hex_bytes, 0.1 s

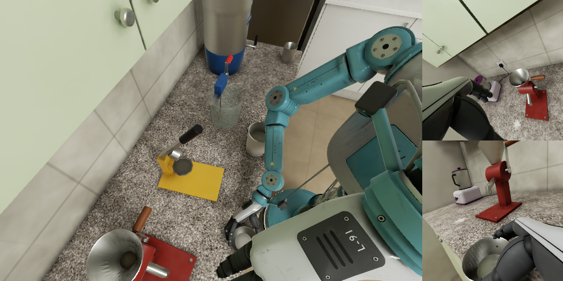R 102 766 78, 4 59 -81, -100 0 -5, 80, tips 15 -1 125, 21 97 126, 4 90 125. L 66 274 14, 0 100 0, 92 0 40, 96, tips 15 12 123, 21 -106 124, 4 -106 125. Camera 796, -1 85 53, 100 1 0

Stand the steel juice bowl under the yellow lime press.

84F8057A88008008005558008008008008008008007F4801800800800800800800000800800800800800800800800800
